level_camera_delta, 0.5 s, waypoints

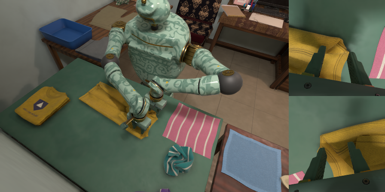R -4 731 387, 0 100 1, -82 0 58, 41. L 79 730 501, 0 100 -1, 82 0 -58, 42. Base. Camera 1541, 3 77 64, 100 -3 0

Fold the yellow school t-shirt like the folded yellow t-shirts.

R508503495499496500502 L501502501500497500500 B500500500
